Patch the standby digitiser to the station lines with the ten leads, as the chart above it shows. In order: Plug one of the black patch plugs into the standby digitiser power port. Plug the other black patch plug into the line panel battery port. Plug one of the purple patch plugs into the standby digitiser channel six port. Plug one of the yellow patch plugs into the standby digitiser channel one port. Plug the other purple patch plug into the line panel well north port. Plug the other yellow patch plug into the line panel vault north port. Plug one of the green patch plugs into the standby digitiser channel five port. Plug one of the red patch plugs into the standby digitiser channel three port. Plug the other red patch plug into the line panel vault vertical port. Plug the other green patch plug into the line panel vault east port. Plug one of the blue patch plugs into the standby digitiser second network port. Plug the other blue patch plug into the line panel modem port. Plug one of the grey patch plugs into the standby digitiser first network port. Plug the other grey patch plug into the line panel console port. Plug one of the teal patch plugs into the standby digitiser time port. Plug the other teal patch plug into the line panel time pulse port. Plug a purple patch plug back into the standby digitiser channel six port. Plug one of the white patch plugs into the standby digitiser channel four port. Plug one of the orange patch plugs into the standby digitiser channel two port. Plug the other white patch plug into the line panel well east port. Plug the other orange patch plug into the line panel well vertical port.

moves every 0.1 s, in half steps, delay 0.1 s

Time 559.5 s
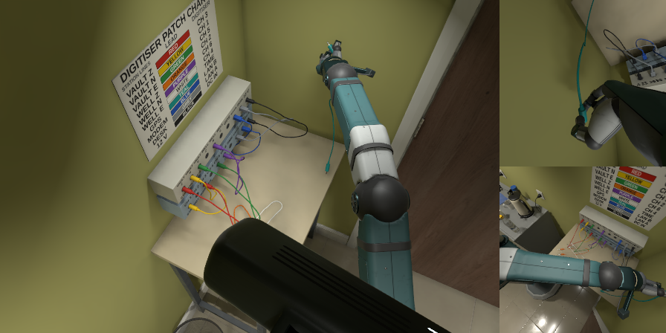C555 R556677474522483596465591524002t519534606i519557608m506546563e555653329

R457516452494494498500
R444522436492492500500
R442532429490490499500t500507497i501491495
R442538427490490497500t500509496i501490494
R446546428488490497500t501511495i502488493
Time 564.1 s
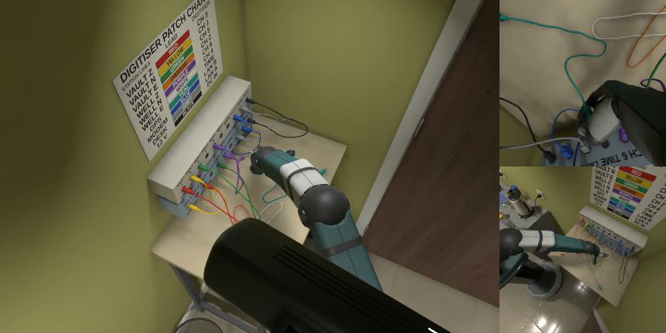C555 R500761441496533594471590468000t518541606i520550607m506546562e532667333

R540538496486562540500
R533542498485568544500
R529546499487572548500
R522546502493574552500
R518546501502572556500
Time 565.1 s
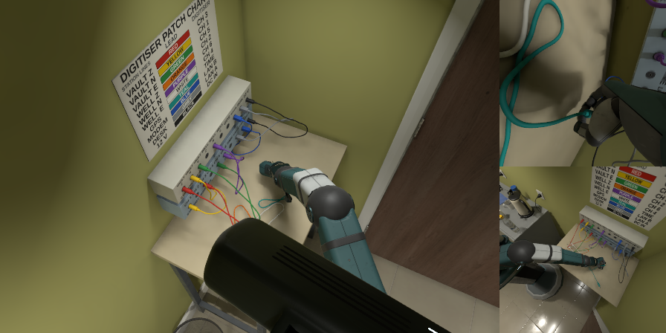C555 R517785441542567562411517543000t518541606i520550607m506546563e537678340

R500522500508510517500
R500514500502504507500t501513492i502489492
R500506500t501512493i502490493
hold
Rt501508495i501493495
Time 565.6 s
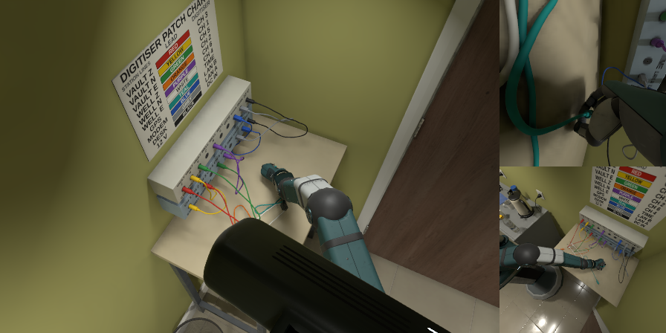C555 R517790441538569562415500552000t518541606i520550607m506546563e537683341

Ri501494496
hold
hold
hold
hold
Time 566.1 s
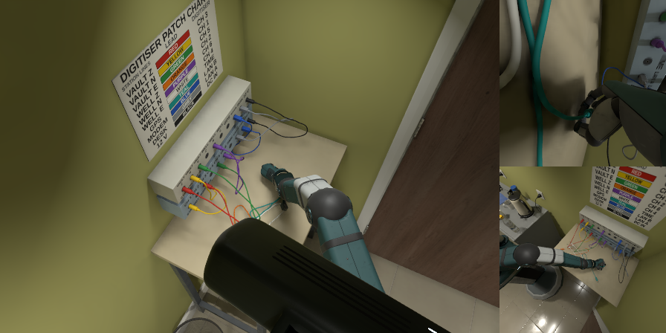C555 R517790441538569562415500552000t518541606i521550607m506546563e537683341

hold
Rt501506496i500495496m500499501
Rt500498499i499503499m500499505
Rt499488501i498514501m500499507
Rt499485502i498517501m500498509
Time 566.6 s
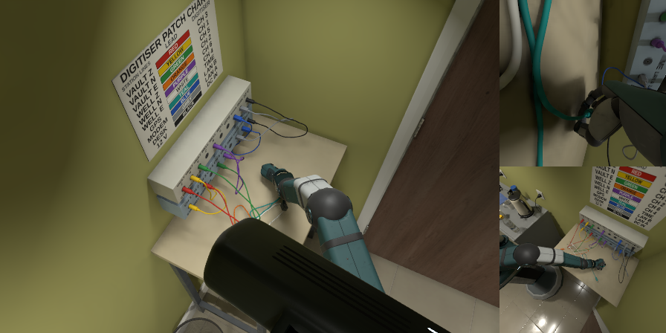C555 R517790441538569562415500552000t518540606i520551607m506545564e537683341

Rt499488501i497516501m500499508
Rt500492501i498510500m500499505
Rt500497499i498506499m500501503
hold
Ri499500500
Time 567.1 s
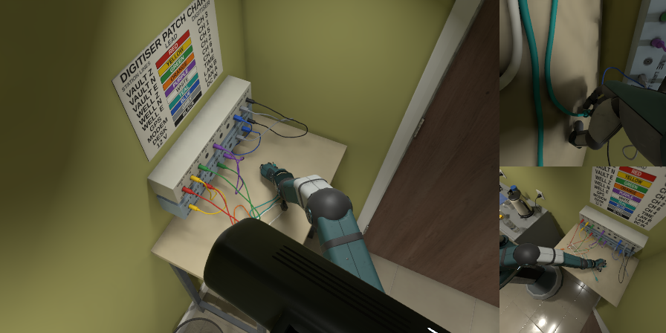C555 R517790441538569562415500552017t517525607i517571608m506543574e537683341

Ri500498501m500500499
Ri500498500
Ri500498500
hold
R506500500
R518500503502502501500
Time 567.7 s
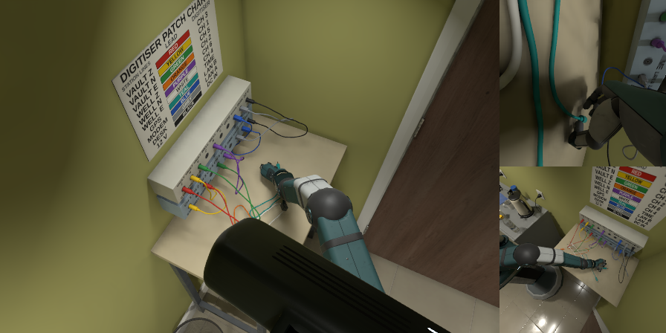C555 R517790441538569562415500552017t517525606i517570608m506544574e537683341

R526500505502504501500
R528500505500504500500
R526500505500504500500
R528500505500504500500
R522500504
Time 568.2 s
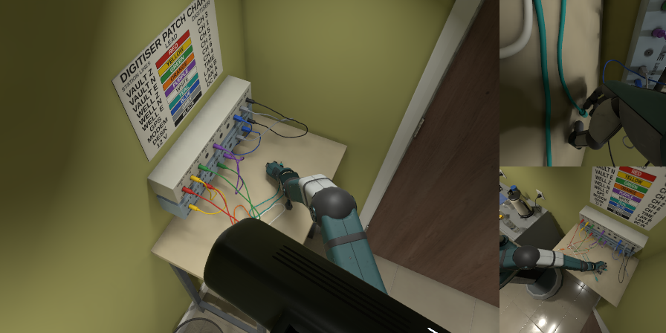C555 R523790442540568561416499555017t517525606i517569608m506544574e540683342

R510500501500502500500
hold
hold
R504500507t501504500i501495500
R507500512
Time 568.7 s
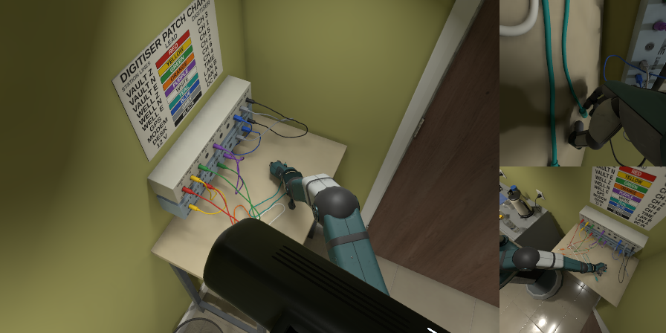C555 R526790442541568561417499556017t517525606i517569608m506544574e541683342

R506500508t500504500i500495500
R501498502500500500500i500495500
R500498500t500502500i501495500
Rt500502500i501495500
Rt500503500i500495500
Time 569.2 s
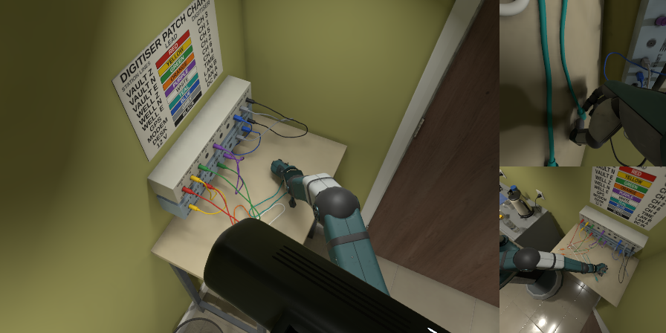C555 R527790444541568560418500557008t517529606i518562608m506544574e542684342

Rt500503500i500495500
Rt500504500i500495500
Rt501501499i501497498
Rt501504497i501495496m500500497
Rt501507496i502492494
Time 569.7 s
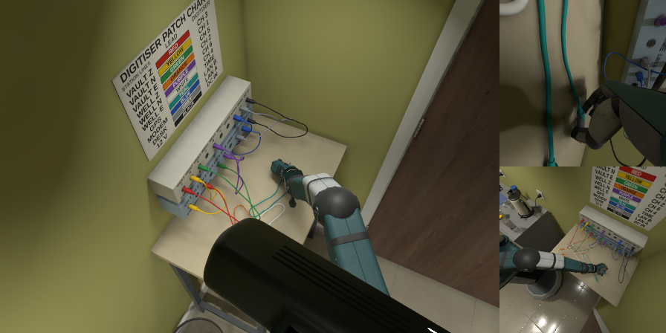C555 R527790444541568560418500557004t517532607i518558609m506544574e542684342

Rm500500497
Rt500508497i502490495m500500497
Rm500500497
Rm500500497
Rm500500497
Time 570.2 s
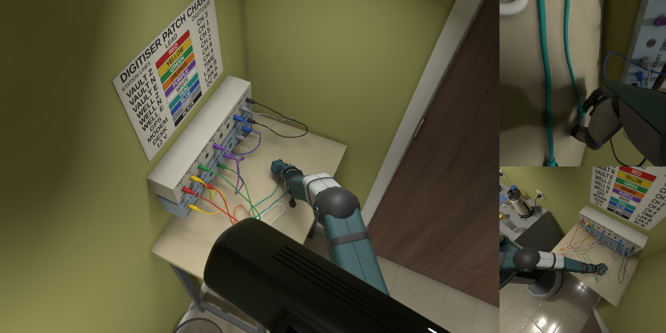C555 R527790444541568560418500557002t518533606i519558608m507544569e542684342

hold
Rm500500497
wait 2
Rt500512494i502486491m500501498
Rt501515492i503483489
Rt501516491i503483488
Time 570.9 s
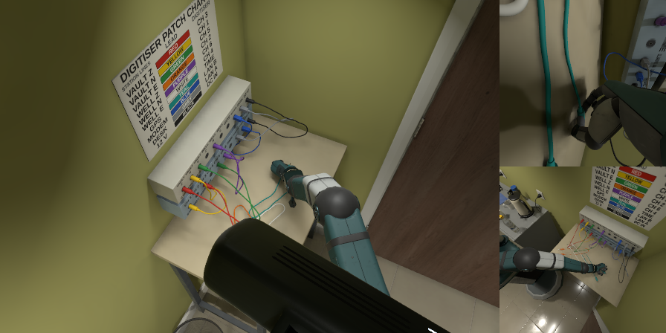C555 R526790444541568560418500557002t518534606i520557609m507544564e542684342

Ri502482488
Rt502517491
hold
R502496501
R502480501501498498500
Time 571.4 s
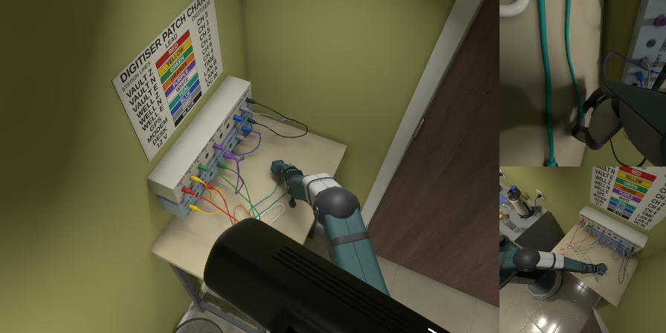C555 R527790444541568560418500557003t518533607i518557609m507545563e542684342

R500456500500494492500
R497432497502482476500
R496420493502470459500
R496426491502460445500
R496438491503452435500
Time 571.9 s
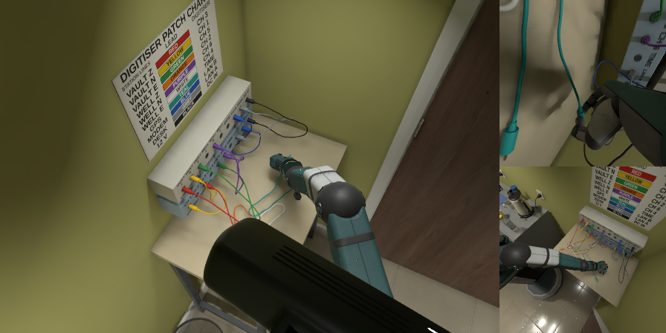C555 R526774443545557569411519542003t518533607i518557609m507545563e541673339

R494452490503446433500
R494460490503446433500
R492464492505444433500
R486466490505442433500
R475468492506440436500
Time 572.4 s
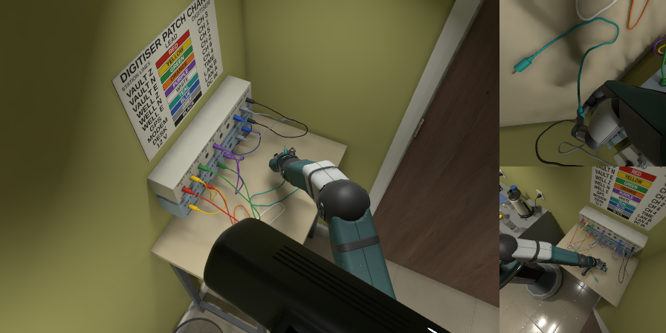C555 R523761441529528592431572500003t518533607i518557609m507545563e540663333

R462474494505438439500
R440484501508440446500
R418494506507446456500
R407502509506458470500
R405508508506468483500
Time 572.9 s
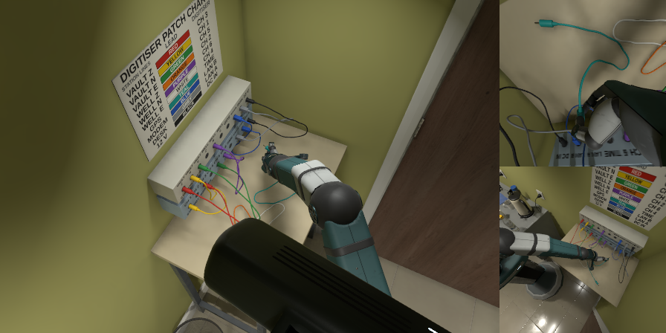C555 R505756441487516598480596481003t518533607i518557609m507545563e536661331

R413510508504478491500
R424510507501486496500
R443506506501490498500
R462504505
R479502501
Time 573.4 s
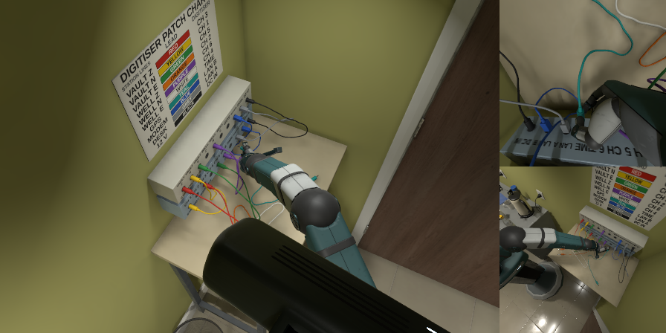C555 R484758444472515595490598481003t518533607i518557609m507545563e527670333

hold
R500500500502500501500
hold
R502500501500500500500
hold
